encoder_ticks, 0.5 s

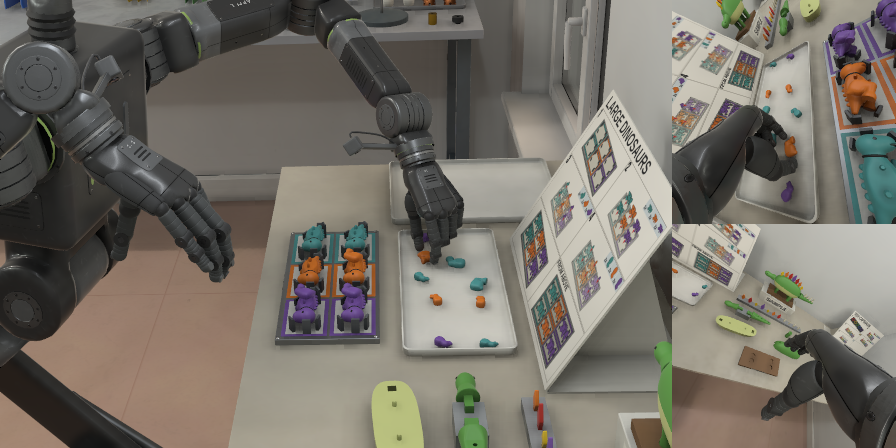R joints 105 90 -58 121 -87 94 -149, 357 -398 312, 0 0 -100, 100 0 0, 96, tips 15 -12 123, 21 106 124, 4 106 125, -13 107 122, -28 104 102. L joints 107 48 -125 97 103 -27 -12, 524 184 21, 0 0 -100, -62 78 0, 20, tips 15 -22 125, 15 -71 126, 6 -44 74, -10 -40 66, -21 -39 59. Torso joints 239. Base. Camera 779 -1266 827, -24 86 -46, 97 25 -4
3241,3074,1387,3425,1053,3117,353,96,15,-12,123,21,106,124,4,106,125,-13,107,122,-28,104,102,3261,2591,630,3149,3223,1743,1910,20,15,-22,125,15,-71,126,6,-44,74,-10,-40,66,-21,-39,59,239,0,0,2048

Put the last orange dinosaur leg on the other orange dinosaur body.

3241,3074,1387,3425,1053,3117,353,96,15,-12,123,21,106,124,4,106,125,-13,107,122,-28,104,102,3256,2590,631,3145,3222,1746,1908,10,15,-29,125,15,-63,126,6,-44,74,-10,-41,65,-21,-39,59,239,0,0,2048
